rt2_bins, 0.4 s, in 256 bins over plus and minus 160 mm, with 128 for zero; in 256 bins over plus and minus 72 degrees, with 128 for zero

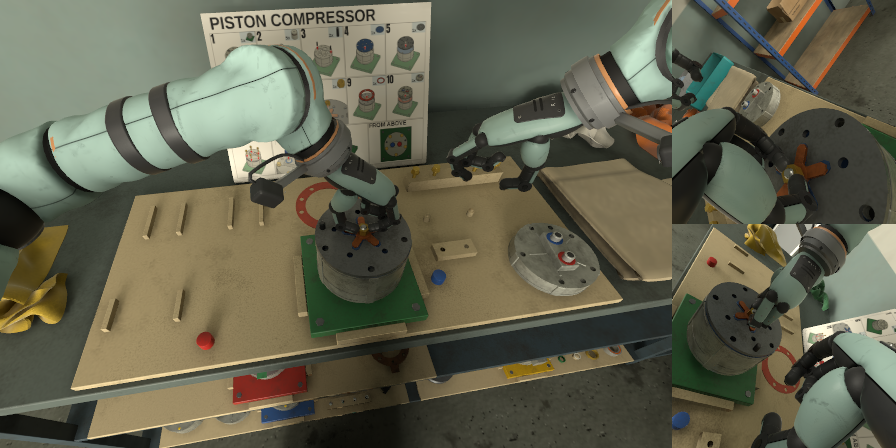R 474 -184 199, 0 0 -100, 34 94 0, 18, tips 14 18 90, 14 61 91, 5 37 63. L 456 -46 137, 0 0 -100, 8 100 0, 4, tips 19 -26 91, 15 -48 93, 5 -38 53. Base. Head -1 37. Camera 208 -3 459, 62 -1 -78, -2 -100 0

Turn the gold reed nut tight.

0 128 128 128 128 128 128 197 128 128 128 128 128 128 128 128 128 128 128 128 128 128 128 228 129 135 130 127 120 131 128 129 129 128 128 128 128 128
